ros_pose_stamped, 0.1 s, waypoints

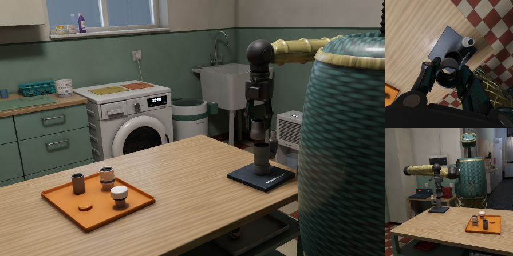R 458 -345 204, 1 1 -100, -100 -8 -1, 46. Base. Camera -33 770 561, 54 -79 -29, -83 -55 -4
pose: {position: {x: 0.4584, y: -0.3448, z: 0.2041}, orientation: {x: -0.734, y: 0.679, z: -0.001, w: 0.007}}
gripper: {position: 0.0456}
base: {forward: 0.0000, left: 0.0000, turn_left: 0.000}

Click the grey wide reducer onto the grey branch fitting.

pose: {position: {x: 0.4508, y: -0.3577, z: 0.1928}, orientation: {x: -0.732, y: 0.681, z: -0.002, w: 0.000}}
gripper: {position: 0.0363}
base: {forward: 0.0004, left: 0.0000, turn_left: 0.000}
